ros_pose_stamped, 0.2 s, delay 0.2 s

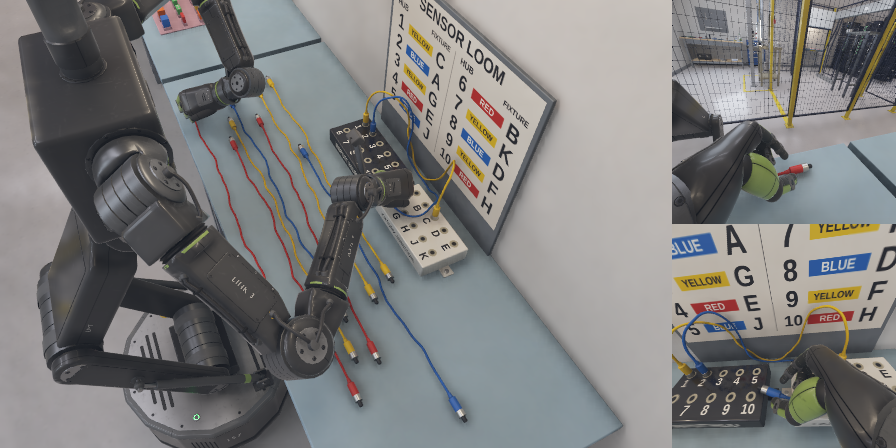R 513 -120 68, 18 64 -74, 96 -28 0, 12, tips 15 28 125, 15 66 126, 6 43 74, -10 40 66, -22 39 60. L 197 342 42, -8 67 -74, 100 2 -9, 12, tips 15 -28 124, 15 -66 125, 6 -44 74, -10 -40 66, -22 -40 59. Base. Camera 95 -758 896, 26 55 -79, 91 -42 0
right_pose: {position: {x: 0.5130, y: -0.1201, z: 0.0679}, orientation: {x: -0.747, y: -0.559, z: -0.285, w: 0.217}}
right_gripper: {position: 0.0116}
right_thumb: {thumb_x: 0.0149, thumb_y: 0.0280, thumb_z: 0.1246}
right_index: {index_x: 0.0149, index_y: 0.0658, index_z: 0.1257}
right_middle: {middle_x: 0.0062, middle_y: 0.0432, middle_z: 0.0739}
right_ring: {ring_x: -0.0097, ring_y: 0.0399, ring_z: 0.0661}
right_little: {little_x: -0.0216, little_y: 0.0392, little_z: 0.0596}
left_pose: {position: {x: 0.1968, y: 0.3415, z: 0.0421}, orientation: {x: -0.665, y: -0.654, z: -0.222, w: 0.285}}
left_gripper: {position: 0.0119}
left_thumb: {thumb_x: 0.0150, thumb_y: -0.0279, thumb_z: 0.1244}
left_index: {index_x: 0.0154, index_y: -0.0661, index_z: 0.1254}
left_middle: {middle_x: 0.0062, middle_y: -0.0436, middle_z: 0.0738}
left_ring: {ring_x: -0.0096, ring_y: -0.0399, ring_z: 0.0661}
left_little: {little_x: -0.0217, little_y: -0.0395, little_z: 0.0591}
base: {forward: 0.0000, left: 0.0000, turn_left: 0.000}

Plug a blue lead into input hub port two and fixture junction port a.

right_pose: {position: {x: 0.5178, y: -0.1087, z: 0.0494}, orientation: {x: -0.771, y: -0.527, z: -0.296, w: 0.201}}
right_gripper: {position: 0.0120}
right_thumb: {thumb_x: 0.0150, thumb_y: 0.0273, thumb_z: 0.1246}
right_index: {index_x: 0.0146, index_y: 0.0661, index_z: 0.1257}
right_middle: {middle_x: 0.0059, middle_y: 0.0435, middle_z: 0.0740}
right_ring: {ring_x: -0.0096, ring_y: 0.0400, ring_z: 0.0659}
right_little: {little_x: -0.0212, little_y: 0.0393, little_z: 0.0593}
left_pose: {position: {x: 0.1966, y: 0.3422, z: 0.0418}, orientation: {x: -0.665, y: -0.654, z: -0.222, w: 0.285}}
left_gripper: {position: 0.0122}
left_thumb: {thumb_x: 0.0150, thumb_y: -0.0280, thumb_z: 0.1244}
left_index: {index_x: 0.0153, index_y: -0.0657, index_z: 0.1253}
left_middle: {middle_x: 0.0061, middle_y: -0.0439, middle_z: 0.0739}
left_ring: {ring_x: -0.0097, ring_y: -0.0399, ring_z: 0.0661}
left_little: {little_x: -0.0212, little_y: -0.0395, little_z: 0.0585}
base: {forward: -0.0001, left: 0.0000, turn_left: 0.000}
